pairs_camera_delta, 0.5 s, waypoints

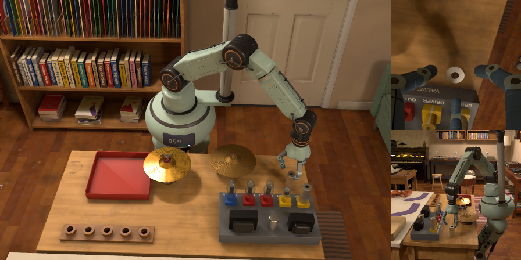R 395 159 1664, -1 74 67, 91 29 -30, 63, tips 0 -40 147, 34 20 147, -34 20 147. Base. Camera 1348, 0 -74 -67

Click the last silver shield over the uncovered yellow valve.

position x=-2 y=+12 z=+11 rotation rx=+0.0 ry=+0.1 rz=-0.1 grip=-23 thumb thumb_x=+0 thumb_y=+12 thumb_z=+0 index index_x=-10 index_y=-6 index_z=+0 middle middle_x=+11 middle_y=-6 middle_z=+0
